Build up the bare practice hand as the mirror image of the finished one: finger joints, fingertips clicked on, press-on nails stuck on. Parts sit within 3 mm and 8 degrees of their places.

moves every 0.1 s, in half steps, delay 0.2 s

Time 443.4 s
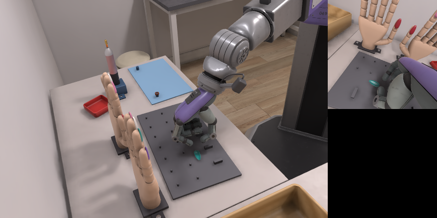C538 R510625372513596476402509484004t517532604i518564605m506536587r492531578l482532570e549570409

hold
hold
hold
hold
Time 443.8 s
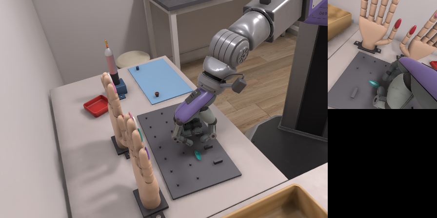C538 R510625372513596476402509484004t517532604i518564605m506536587r492531578l482532570e549570409

hold
hold
R498508488500496500500
R497516477500492500500
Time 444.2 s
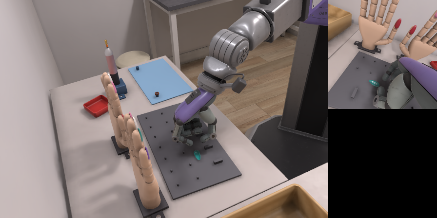C538 R510625372513596476402509484004t517532604i518564605m506536587r492531578l482532570e549570409

R497522479500492500500
R498522488500492500500
R499518494
R500514498
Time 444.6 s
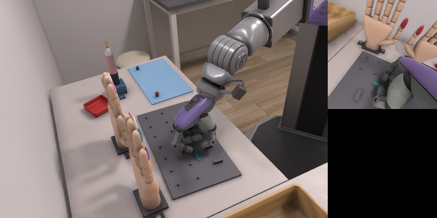C538 R510628369514596477402509480004t517532604i518564605m506536587r492531578l482532570e548573406

R500512500
R500510502
hold
Rt500502500i500500502
